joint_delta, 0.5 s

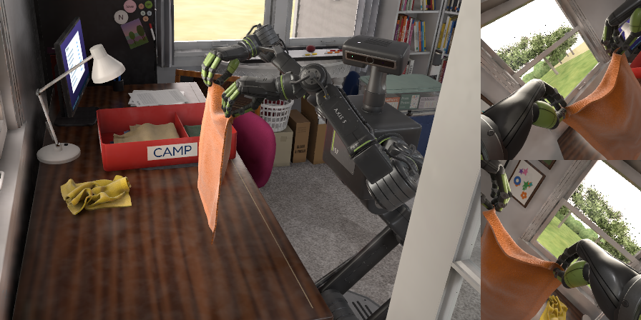R joints 133 41 -90 106 74 -65 58, 509 -79 492, 51 16 -85, 81 26 53, 1, tips 19 42 122, 21 60 125, 4 57 125, -13 54 122, -27 55 109. L joints 113 51 -65 103 82 -66 31, 513 150 494, 47 -26 -85, -74 41 -53, 0, tips 14 -43 121, 21 -59 125, 4 -59 124, -12 -54 122, -28 -56 109. Torso joints 346. Base. Camera 849 1267 956, -27 -85 -45, -96 28 5

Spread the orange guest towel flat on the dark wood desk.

R500500500500500500500499t498509496i500490497m500497499r500500500l500500500 L500500500500500500500499t503493497i499508497m500503498r500500500l500500500 B500500500
